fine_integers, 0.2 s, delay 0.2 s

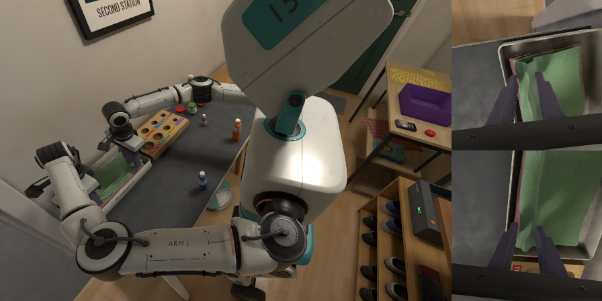R 584 -11 63, 10 -2 -99, 97 -23 10, 31. L 628 173 64, 10 -2 -99, 97 -23 11, 31. Base. Camera 137 394 728, 12 -65 -75, -97 -24 5
58350,-1062,6317,23973,19013,1008,3101,62811,17262,6415,23958,18995,1008,3068,0,0,0

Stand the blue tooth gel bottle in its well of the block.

58095,-1029,10368,24149,18967,855,3501,62457,17398,10486,24054,19070,817,3468,0,-4,-4
